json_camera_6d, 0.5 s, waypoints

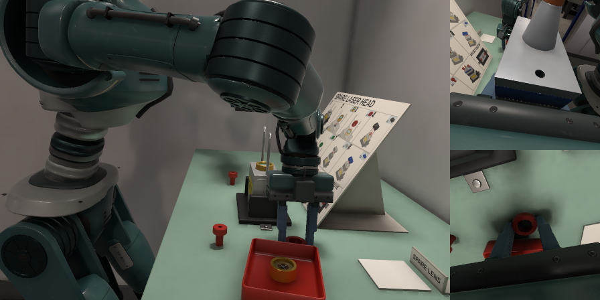R 128 161 602, -4 100 8, 100 4 2, 39. L 55 -129 908, -1 54 -84, -100 -5 -2, 56. Base. Camera 304, 5 -97 -22
{"right": {"position": [0.128, 0.161, 0.602], "rotation": [-0.015, -0.086, 0.996, 0.999, 0.038, 0.018], "gripper": 0.039}, "left": {"position": [0.055, -0.129, 0.908], "rotation": [0.055, -0.838, -0.543, -0.998, -0.053, -0.020], "gripper": 0.056}, "base": [0.000, 0.000, 0.000]}

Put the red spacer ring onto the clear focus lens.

{"right": {"position": [0.128, 0.123, 0.597], "rotation": [-0.014, -0.086, 0.996, 0.999, 0.037, 0.018], "gripper": 0.029}, "left": {"position": [0.055, -0.131, 0.907], "rotation": [0.054, -0.841, -0.539, -0.998, -0.052, -0.020], "gripper": 0.040}, "base": [0.000, 0.000, 0.000]}
